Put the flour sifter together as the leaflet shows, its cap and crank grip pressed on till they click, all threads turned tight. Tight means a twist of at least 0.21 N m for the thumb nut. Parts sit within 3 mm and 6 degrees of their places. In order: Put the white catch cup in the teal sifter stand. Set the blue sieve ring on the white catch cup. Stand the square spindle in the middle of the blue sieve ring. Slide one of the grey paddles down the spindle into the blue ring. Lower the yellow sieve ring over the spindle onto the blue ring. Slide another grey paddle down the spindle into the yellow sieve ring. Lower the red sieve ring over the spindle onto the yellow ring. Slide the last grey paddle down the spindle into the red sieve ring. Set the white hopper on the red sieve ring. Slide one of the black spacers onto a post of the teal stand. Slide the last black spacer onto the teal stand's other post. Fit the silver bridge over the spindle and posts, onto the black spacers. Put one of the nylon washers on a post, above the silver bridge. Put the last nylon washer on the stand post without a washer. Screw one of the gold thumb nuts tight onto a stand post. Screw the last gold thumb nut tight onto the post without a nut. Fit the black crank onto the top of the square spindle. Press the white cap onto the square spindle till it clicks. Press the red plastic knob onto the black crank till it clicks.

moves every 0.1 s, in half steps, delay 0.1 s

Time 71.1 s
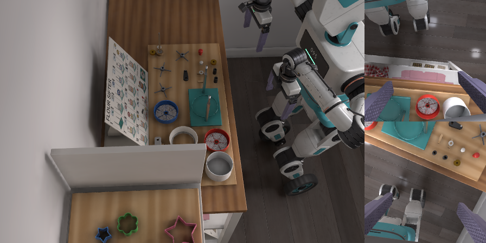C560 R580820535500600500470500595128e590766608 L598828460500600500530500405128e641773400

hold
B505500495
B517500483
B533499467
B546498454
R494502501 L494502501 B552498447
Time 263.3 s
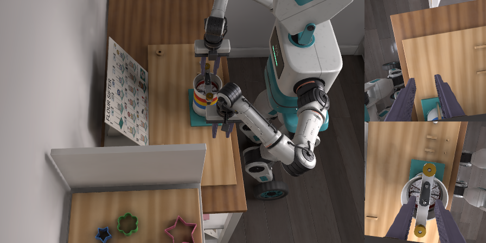C560 R534830500500600500600500506038e553774574 L543830425500600500400500496038e599789382

R496526603e506514600
R494530605e512520601
R494530605e519524597
R496530607
R496534605
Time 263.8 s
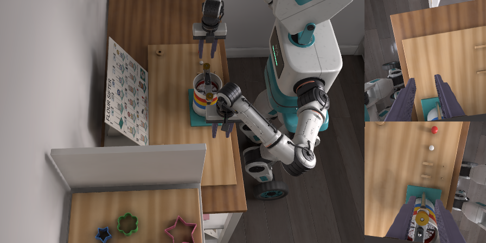C560 R532837528500600499600501506038e557780602 L543830425500600500400500496038e599789382

R495544599
R496560589
R497574575
R497588557e523542548
R498600538e513540531
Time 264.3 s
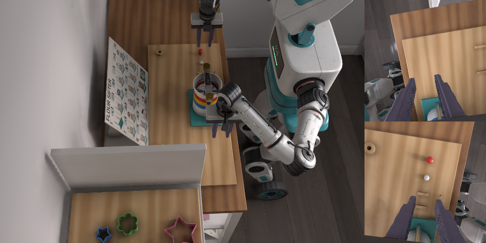C560 R532851551500600500600500506038e564789619 L543830425500600500400500496038e599789382

R498604522e504538518
R499600508
R500584502
R500560500
R500534500
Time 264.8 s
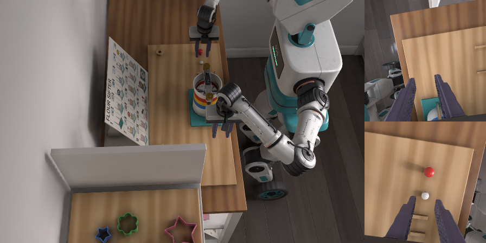C560 R531878557500600500600500506038e565800623 L543830425500600500400500496038e599789382

hold
R500502500
hold
hold
R500508500
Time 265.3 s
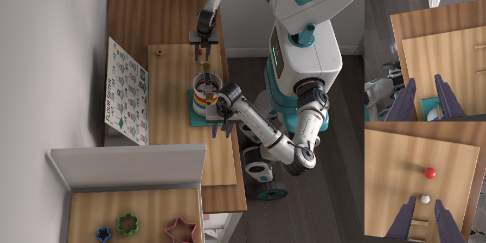C560 R531882557500600500600500506038e564802623 L543830425500600500400500496038e599789382

R500518500
R500528500
R500532498
R500526498
R500518500500500500462
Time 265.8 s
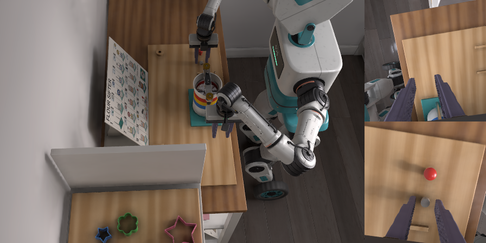C560 R531888557500600500600500506038e563804623 L543830425500600500400500496038e599789382

R500510500
R500504500
R500502500
hold
hold
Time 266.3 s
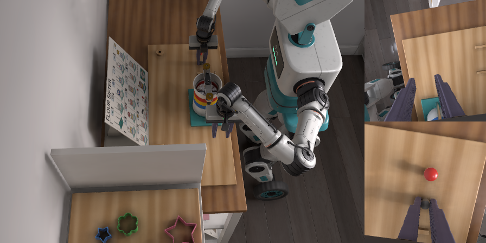C560 R531890557500600500600500506017e563806622 L543830425500600500400500496038e599789382

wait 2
R500486500
R500468500
R500444500
R500424500
R500410500e510458503
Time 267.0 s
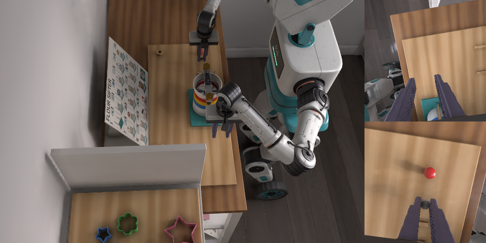C560 R531881557500600500600500506017e564803623 L543830425500600500400500496038e599789382

R500402498e510454501
R499398492e503458492
R500402482e498456484
R503408466
R501414450500500500500
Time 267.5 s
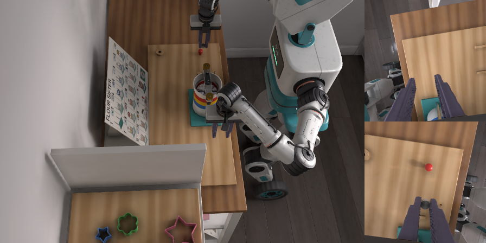C560 R531854554500600500600500506017e566791622 L543830425500600500400500496038e599789382

R502428434
R504442421
R505456411
R503466403
R503474401e476470414
